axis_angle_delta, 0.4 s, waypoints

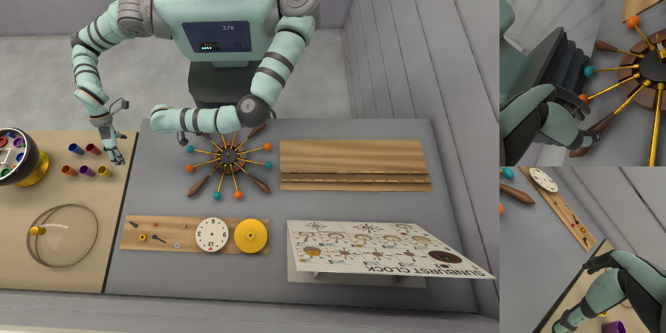R 379 -364 840, 0 -1 -100, 99 11 0, 81, tips 13 -10 103, 18 89 104, 3 90 105. L 273 -99 788, 1 0 -100, 72 -70 1, 26, tips 13 -20 104, 20 -59 105, 5 -58 105. Base. Camera 731 146 1619, -35 -7 -93, -4 100 -6

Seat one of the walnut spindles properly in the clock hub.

right position: 0.0 0.0 0.0; rotation: 0.49 -0.87 -0.02 0.4
left position: 0.0 0.0 -2.6; rotation: -0.74 0.58 -0.34 0.4; thumb: 0.0 0.0 0.0; index: 0.0 0.0 0.0; middle: 0.0 0.0 0.0
base: 0.0 0.0 0.0
